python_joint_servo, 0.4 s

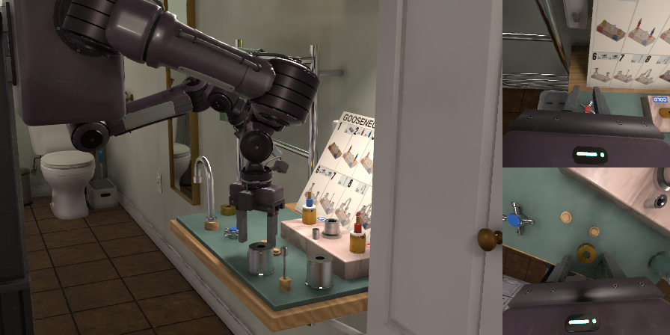R joints 66 23 -94 92 -76 -23 -54, 407 -53 56, 0 0 -100, 52 -86 0, 62. L joints 9 24 -3 102 -42 -59 -128, 602 259 169, 66 -3 -75, -5 -100 0, 25. Torso joints 882. Base. Camera -127 -1214 522, 40 89 -23, 91 -41 -1
right.servo_j([1.150, 0.399, -1.647, 1.606, -1.334, -0.400, -0.942])
right.gripper.move(0.062)
left.servo_j([0.159, 0.427, -0.052, 1.784, -0.733, -1.024, -2.240])
left.gripper.move(0.025)
torso.move(0.882)
base.move(0.000, 0.000, 0.000)

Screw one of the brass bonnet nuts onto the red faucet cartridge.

right.servo_j([1.166, 0.393, -1.687, 1.595, -1.297, -0.384, -0.946])
right.gripper.move(0.065)
left.servo_j([0.160, 0.425, -0.050, 1.784, -0.738, -1.026, -2.238])
torso.move(0.881)
